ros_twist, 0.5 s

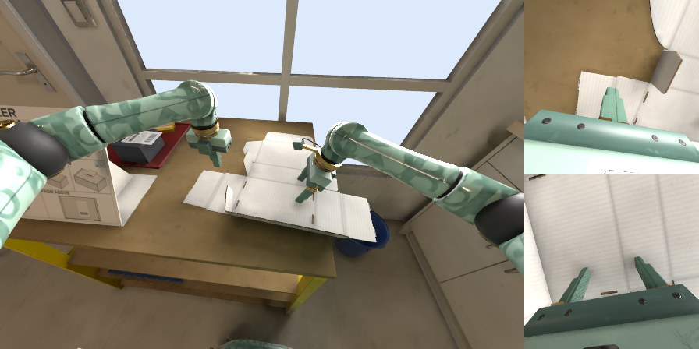R 563 -73 817, 3 35 -94, 100 -9 0, 79. L 596 199 868, 8 -1 -100, -11 -99 0, 0. Base. Camera 197 9 1251, 69 8 -72, 11 -99 0

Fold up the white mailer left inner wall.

right_twist: {linear: {x: 0.000, y: 0.000, z: 0.000}, angular: {x: 0.00, y: 0.00, z: 0.00}}
right_gripper: {position: 0.080}
left_twist: {linear: {x: -0.071, y: 0.158, z: -0.077}, angular: {x: 0.07, y: 0.13, z: 0.00}}
left_gripper: {position: 0.000}
cmd_vel: {linear: {x: 0.000, y: 0.000}, angular: {z: 0.000}}
